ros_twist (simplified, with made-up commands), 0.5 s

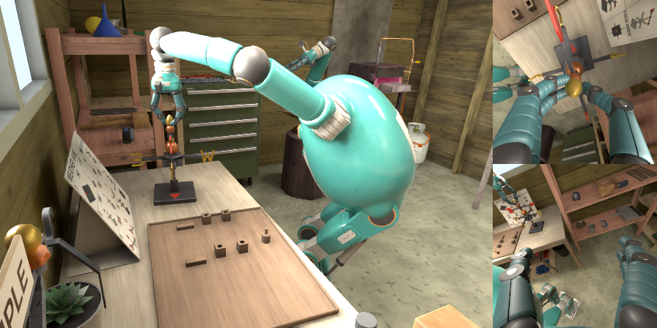R 285 -295 361, 70 51 -50, 48 -85 -21, 126, tips 0 -75 146, 12 74 147, -12 74 147. L 535 369 261, -1 0 -100, 99 16 -1, 15, tips 0 17 145, 12 -15 146, -12 -16 146. Base. Camera 20 1261 525, 26 -89 -37, -96 -29 2

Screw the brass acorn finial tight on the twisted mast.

right_twist: {linear: {x: 0.000, y: 0.000, z: 0.000}, angular: {x: 0.00, y: 0.00, z: 0.00}}
right_gripper: {position: 0.126}
right_thumb: {thumb_x: 0.000, thumb_y: 0.000, thumb_z: 0.000}
right_index: {index_x: 0.000, index_y: 0.000, index_z: 0.000}
right_middle: {middle_x: 0.000, middle_y: 0.000, middle_z: 0.000}
left_twist: {linear: {x: 0.001, y: 0.002, z: 0.000}, angular: {x: 0.00, y: -0.01, z: 0.04}}
left_gripper: {position: 0.001}
left_thumb: {thumb_x: 0.000, thumb_y: 0.000, thumb_z: 0.000}
left_index: {index_x: 0.000, index_y: 0.000, index_z: 0.000}
left_middle: {middle_x: 0.000, middle_y: 0.000, middle_z: 0.000}
cmd_vel: {linear: {x: 0.000, y: 0.000}, angular: {z: 0.000}}
